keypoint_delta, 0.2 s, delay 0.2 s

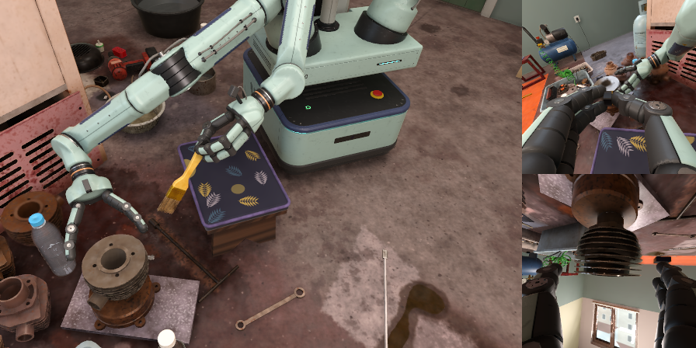R -356 877 588, 45 40 -79, 87 0 50, 152, tips 0 -92 177, 15 90 178, -15 90 178. L -111 687 730, -74 39 -55, -52 20 83, 5, tips 0 14 176, 15 -14 178, -15 -14 178. Camera 1090, 3 73 69, 100 -4 0

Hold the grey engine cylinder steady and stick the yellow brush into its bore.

R517517471499499501499500500t500500500i500500501m500500500 L500500500503499496497501504t500482492i500515494m500515494
